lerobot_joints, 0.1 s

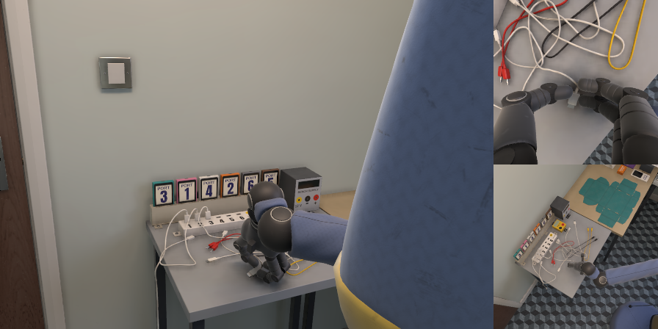R joints 3 18 -23 100 53 -84 144, 685 -344 12, 30 -29 -91, -95 -18 -25, 8, tips 0 -16 158, 15 12 158, -15 15 159. Torso joints 936. Base. Camera 48 349 602, 67 -67 -31, -70 -72 4
{"j1.pos": 3.2, "j2.pos": 18.1, "j3.pos": -23.3, "j4.pos": 99.5, "j5.pos": 52.6, "j6.pos": -83.6, "j7.pos": 144.1, "grip.pos": 5, "thumb_x.pos": 0.0, "thumb_y.pos": -16.4, "thumb_z.pos": 158.0, "index_x.pos": 15.2, "index_y.pos": 12.2, "index_z.pos": 157.8, "middle_x.pos": -15.2, "middle_y.pos": 15.1, "middle_z.pos": 158.9, "t1.pos": 936.0, "forward.pos": 0.0, "left.pos": 0.0, "turn_left.pos": 0.0}

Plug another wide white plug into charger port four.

{"j1.pos": 2.8, "j2.pos": 17.7, "j3.pos": -22.8, "j4.pos": 99.5, "j5.pos": 52.3, "j6.pos": -82.6, "j7.pos": 143.9, "grip.pos": 0, "thumb_x.pos": 0.0, "thumb_y.pos": -8.9, "thumb_z.pos": 154.5, "index_x.pos": 15.2, "index_y.pos": 9.3, "index_z.pos": 156.8, "middle_x.pos": -15.2, "middle_y.pos": 8.6, "middle_z.pos": 156.9, "t1.pos": 935.8, "forward.pos": 0.0, "left.pos": -0.1, "turn_left.pos": 0.0}
